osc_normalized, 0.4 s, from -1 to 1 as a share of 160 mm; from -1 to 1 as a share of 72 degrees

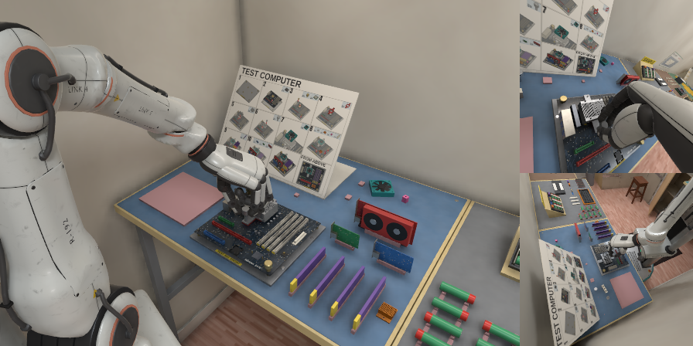R 466 192 76, 1 1 -100, 84 -54 0, 11, tips 21 50 177, 34 81 178, 9 83 178, -14 57 93, -30 56 84. Base. Camera 65 -424 667, 49 67 -56, 79 -61 -4

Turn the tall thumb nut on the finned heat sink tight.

[0.009, 0.004, -0.005, 0.000, 0.002, -0.635, 1.00, 0.002, 0.048, -0.014, -0.005, -0.034, -0.011, 0.000, -0.021, -0.007, 0.001, -0.001, -0.030, 0.006, 0.007, -0.022, 0.000, 0.000, 0.000]
